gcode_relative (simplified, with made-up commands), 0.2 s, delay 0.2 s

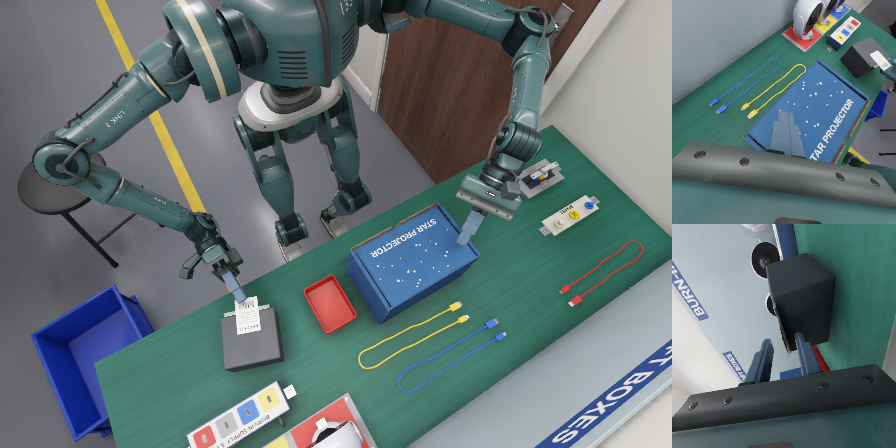R 409 -369 76, 100 7 -6, -7 4 -100, 31. L 569 83 214, 35 -61 -71, -87 -49 0, 0. Base. Camera 692 -306 897, -37 24 -90, 51 86 2

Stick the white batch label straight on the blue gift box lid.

T1 G91 G1 X0.0 Y0.0 Z0.0 A0.0 B0.0 C0.0 S0.0
T2 G91 G1 X0.0 Y0.0 Z0.0 A0.0 B0.0 C0.0 S0.4
